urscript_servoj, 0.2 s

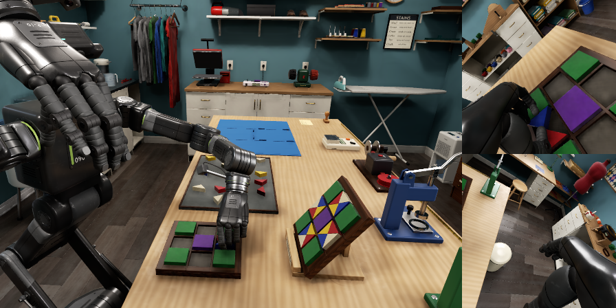R joints 127 45 -76 55 -99 97 -171, 556 -398 417, 0 0 -100, 100 0 0, 96, tips 15 -12 123, 21 106 124, 4 106 125, -13 107 122, -28 104 102. L joints 79 13 -71 62 91 -63 -33, 582 -41 33, 1 -4 -100, -25 97 -4, 11, tips 17 -28 107, 18 -64 109, 6 -44 69, -10 -41 61, -21 -40 55. Torso joints 268. Camera 854 -631 540, -38 85 -36, 91 41 2
servoj([2.2083, 0.7827, -1.3269, 0.9617, -1.7249, 1.6990, -2.9780]) # right
rq_move(0) # right
set_thumb([0.015, -0.012, 0.123]) # right
set_index([0.021, 0.106, 0.124]) # right
set_middle([0.004, 0.106, 0.125]) # right
set_ring([-0.013, 0.107, 0.122]) # right
set_little([-0.028, 0.104, 0.102]) # right
servoj([1.3864, 0.2210, -1.2405, 1.0876, 1.5828, -1.0994, -0.5817]) # left
rq_move(227) # left
set_thumb([0.017, -0.028, 0.107]) # left
set_index([0.018, -0.064, 0.109]) # left
set_middle([0.006, -0.044, 0.069]) # left
set_ring([-0.010, -0.041, 0.061]) # left
set_little([-0.021, -0.040, 0.055]) # left
set_torso([0.268])

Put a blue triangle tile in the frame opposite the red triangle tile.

servoj([1.3801, 0.2228, -1.2413, 1.0911, 1.5798, -1.0948, -0.5818]) # left
rq_move(236) # left
set_thumb([0.017, -0.029, 0.106]) # left
set_index([0.018, -0.060, 0.107]) # left
set_ring([-0.010, -0.040, 0.062]) # left
